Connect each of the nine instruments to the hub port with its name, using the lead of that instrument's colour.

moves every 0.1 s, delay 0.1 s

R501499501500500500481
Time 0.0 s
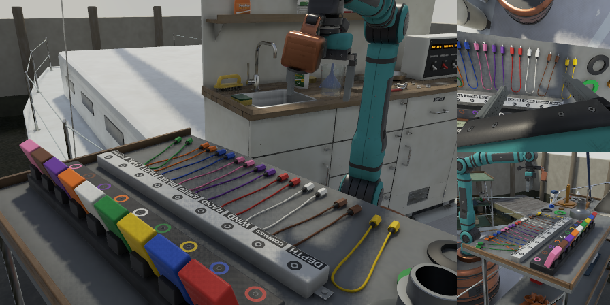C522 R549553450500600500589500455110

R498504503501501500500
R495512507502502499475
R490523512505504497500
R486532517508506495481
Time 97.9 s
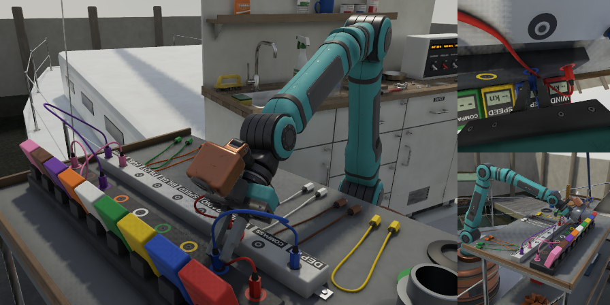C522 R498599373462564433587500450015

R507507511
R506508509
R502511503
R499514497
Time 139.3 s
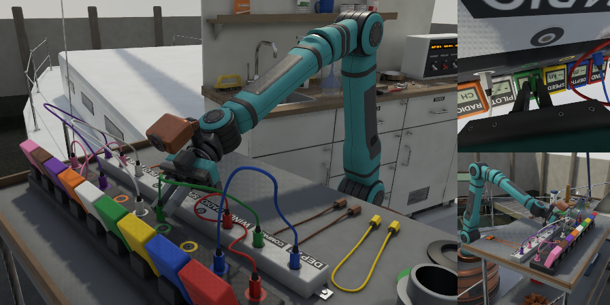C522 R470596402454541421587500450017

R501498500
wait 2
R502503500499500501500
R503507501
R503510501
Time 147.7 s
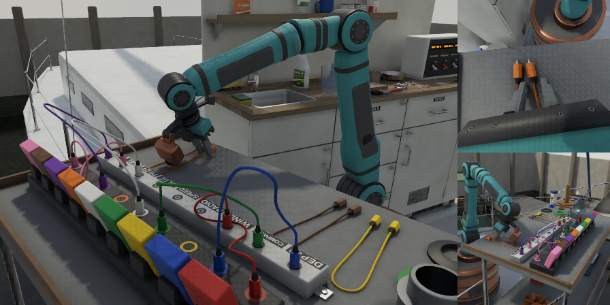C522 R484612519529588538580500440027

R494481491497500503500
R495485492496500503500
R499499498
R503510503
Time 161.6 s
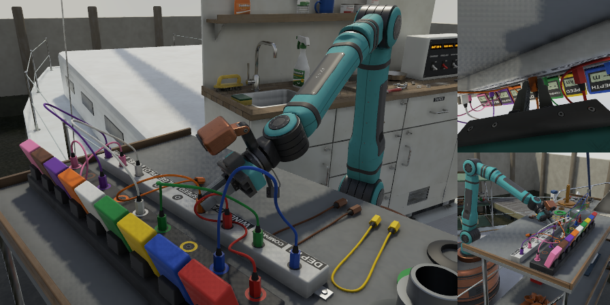C522 R488602420423548459547499412017

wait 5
R500497501
hold
hold
hold
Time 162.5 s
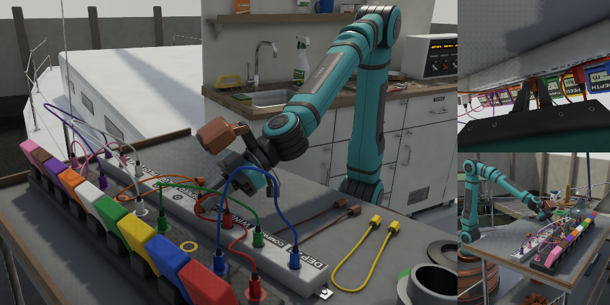C522 R488602420423549458547499412017

R501497501500500501512
hold
R501498501
hold
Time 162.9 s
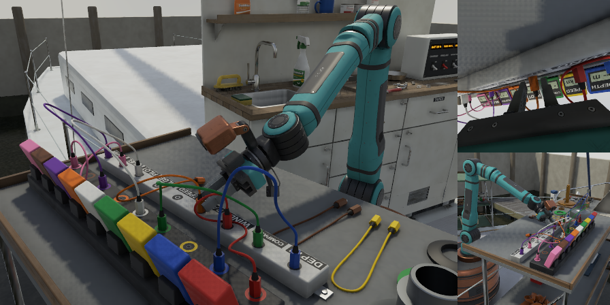C522 R488601420423548458547499412029

R504496503
R512489507
R520479513
R526471520
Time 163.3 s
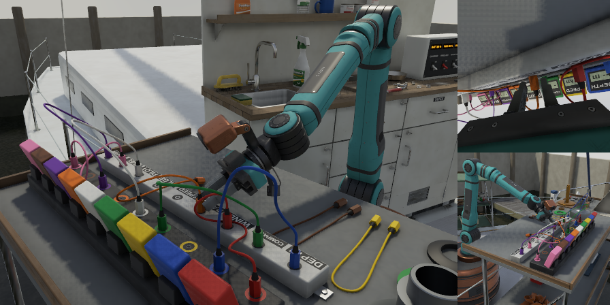C522 R489601421423548459547499412029

R522471524501499497500
R512476525504498493500
R501483523506496489500
R495488522508495486500
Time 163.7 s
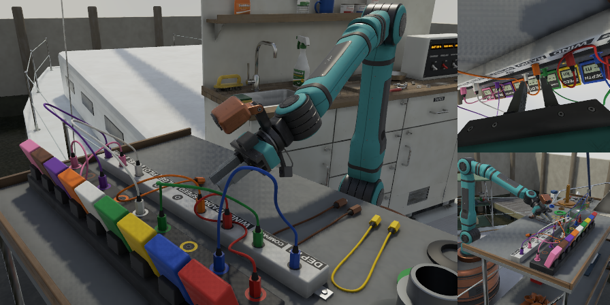C522 R495592427424551459548499412029

R494490522509493485500
R493490522510493483500
R493491523511492482500
R492491523512491481500
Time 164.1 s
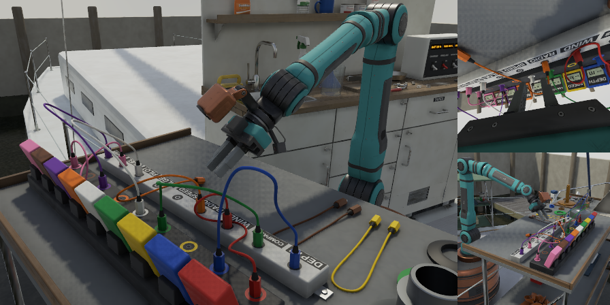C522 R493589435436566460553500415029

R492492525513491481500
R491493525514491481500
R491494526514491482500
R491495526515492482500
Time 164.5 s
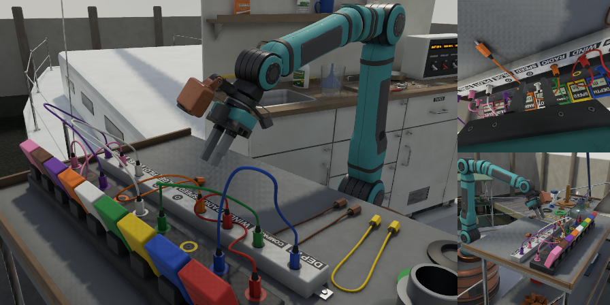C522 R490587442455583466560500420029

R490496527515492482500
R490498527516492482500
R489501526516492483500
R490504526517492484500
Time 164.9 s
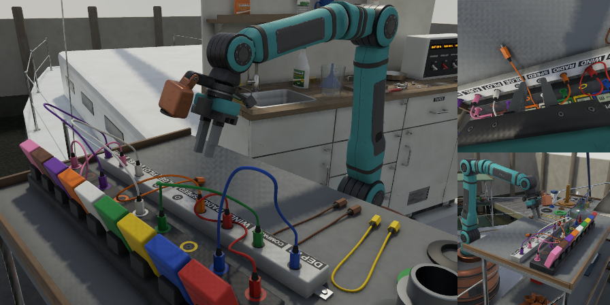C522 R487586451476594477568500426029

R490507525517492484500
R491511524517492484500
R492516520517492485500
R494518516517492486500
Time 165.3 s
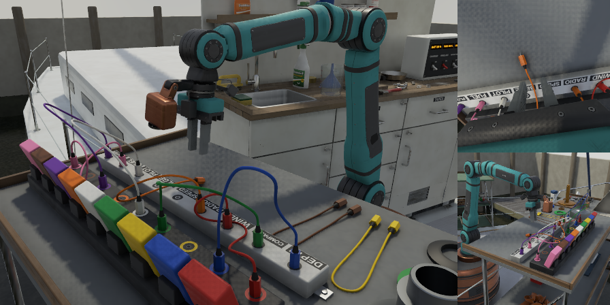C522 R483588459495600494574499433029

R496519512516493488500
R497518508514495490500
R499518506510496493500
R500516504507498495500
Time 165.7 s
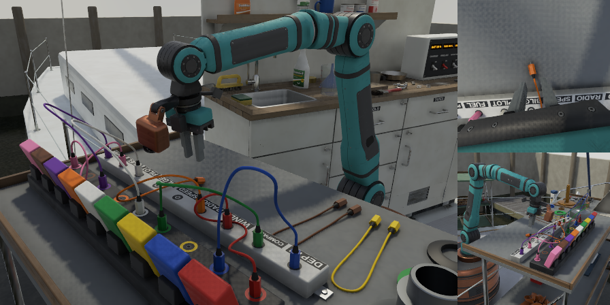C522 R481594463510599512579500439029

R501510502
R501505501
hold
hold
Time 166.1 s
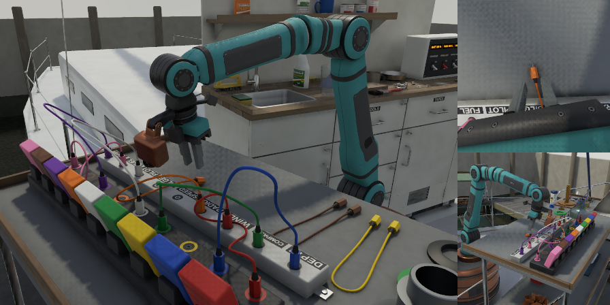C522 R480599464514597518580500441029

hold
hold
hold
R502499500
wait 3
R503512502
R505524504
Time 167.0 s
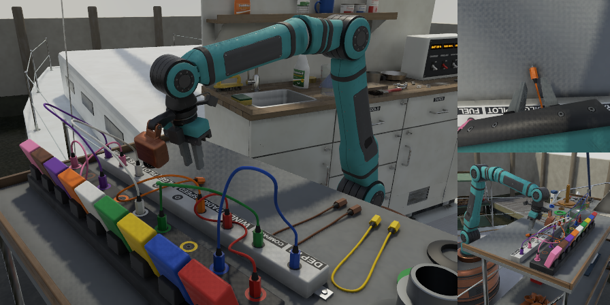C522 R481599464514597518580500441029

R506532506
R506530506
R505522505
R504514503499499501500
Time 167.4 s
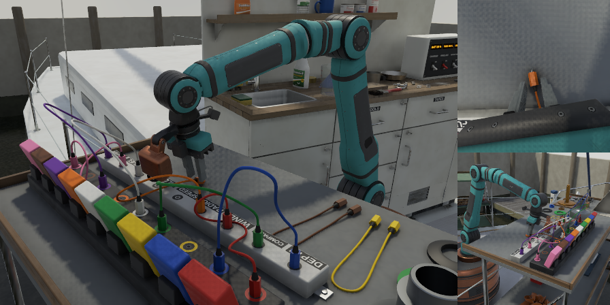C522 R482609465514597518580500441029

R503507502
R502503501
R501501501500500500500
hold
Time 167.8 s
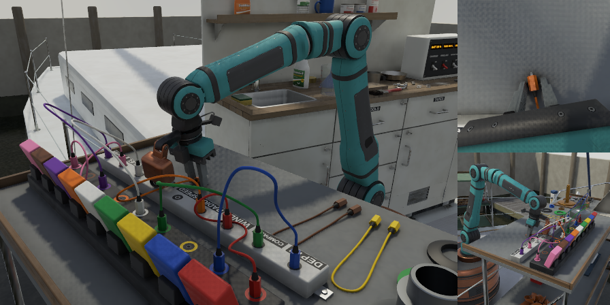C522 R483612466513598518581500441029

R501499500500500500471
hold
hold
hold
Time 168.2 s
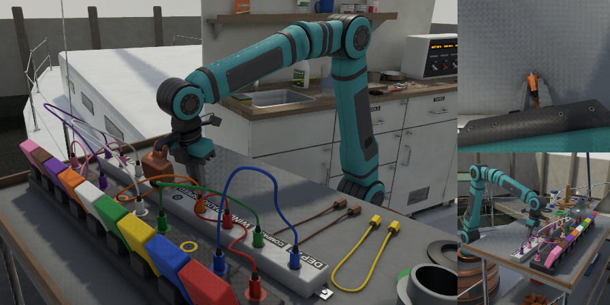C522 R483612466513598518581500441017

R501499501
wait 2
R501488500
R501477499498501502500
R500467498494503505500
R499463496490505508500
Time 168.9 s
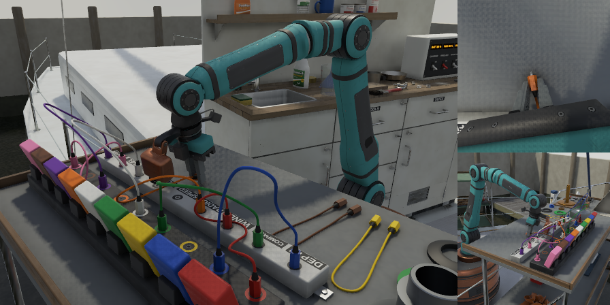C522 R482609466512598517581500441017

R497463494486507511500
R496464493484508514500
R494466490483508515500
R493466489482509516500
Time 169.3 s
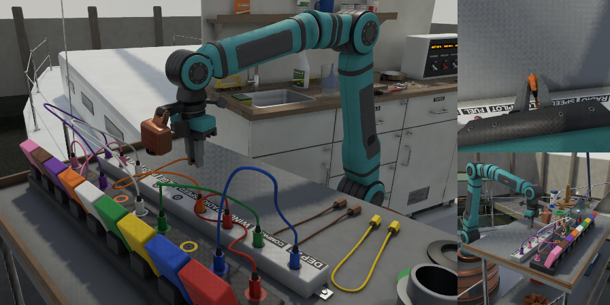C522 R481597464501600502576500435017

R491467486482509516500
R490469484483509517500
R488471482484508518500
R486473480484508518500
